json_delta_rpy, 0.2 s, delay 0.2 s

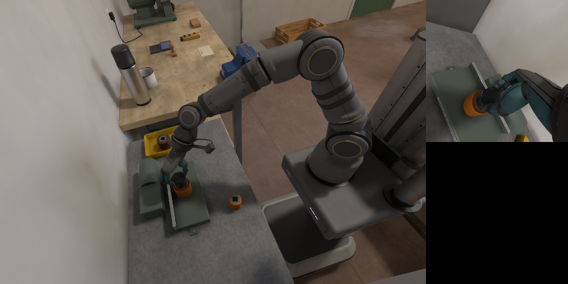R 550 -85 124, 0 0 -100, 93 38 0, 34, tips 12 17 104, 18 63 105, 3 64 105. Base. Camera 474 278 672, -9 -64 -76, -96 27 -11

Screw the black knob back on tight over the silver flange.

{"arm": {"rotation": {"roll": 0.0, "pitch": -0.1, "yaw": -15.1}, "grip": 0.24}}
